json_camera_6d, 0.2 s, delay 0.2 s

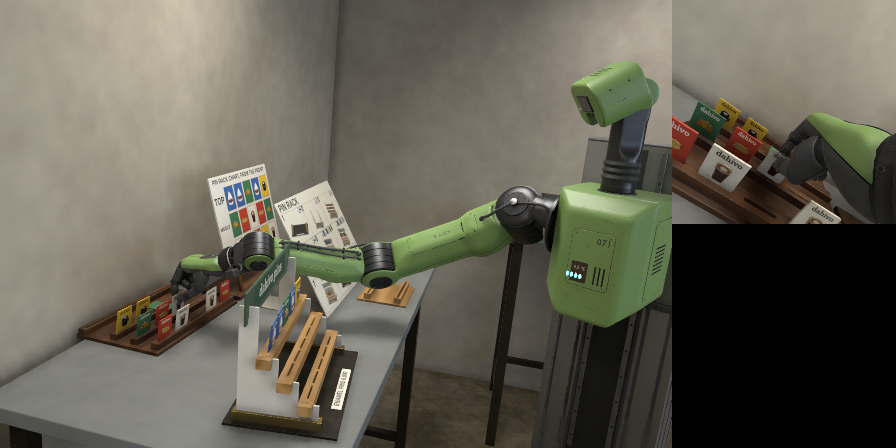R -347 167 1325, -45 83 33, -83 -53 18, 0, tips 21 48 121, 21 60 126, 5 35 76, -9 33 67. Base. Camera 552, 7 -97 -23
{"arm": {"position": [-0.347, 0.167, 1.325], "rotation": [-0.320, 0.196, -0.927, -0.832, -0.526, 0.176], "gripper": 0.000, "thumb": [0.021, 0.048, 0.121], "index": [0.021, 0.060, 0.126], "middle": [0.005, 0.035, 0.076], "ring": [-0.009, 0.033, 0.067]}, "base": [0.000, 0.000, 0.000]}

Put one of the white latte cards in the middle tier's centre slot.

{"arm": {"position": [-0.346, 0.151, 1.322], "rotation": [-0.330, 0.204, -0.922, -0.829, -0.529, 0.180], "gripper": 0.000, "thumb": [0.021, 0.055, 0.118], "index": [0.021, 0.053, 0.123], "middle": [0.005, 0.034, 0.077], "ring": [-0.009, 0.032, 0.067]}, "base": [0.000, 0.000, 0.000]}
